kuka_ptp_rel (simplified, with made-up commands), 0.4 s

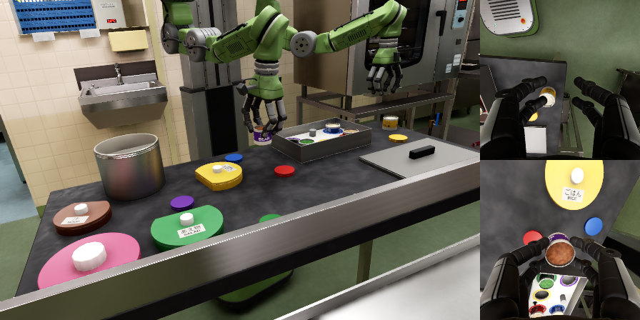R joints -3 -11 81 33 121 145 -65, 489 -181 120, -14 -3 -99, -98 -16 15, 30, tips 19 -23 146, 18 23 146, -18 23 145, -18 -24 146. L joints 30 -12 70 55 58 -145 -70, 448 408 125, 0 0 -100, 14 99 0, 41, tips 19 29 146, 18 -28 146, -18 -29 146, -18 29 146. Torso joints 786. Base. Camera 1144 -657 376, -79 48 -39, 54 84 -7

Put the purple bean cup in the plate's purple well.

R: PTP_REL {A1 -10.24, A2 -6.78, A3 6.89, A4 0.16, A5 -1.91, A6 -0.66, A7 -15.30}
R: GRIP(15.0)
L: PTP_REL {A1 -0.06, A2 -0.07, A3 0.60, A4 -0.31, A5 0.35, A6 -0.48, A7 0.42}
L: GRIP(41.4)
SET_torso({t1 -2.7})
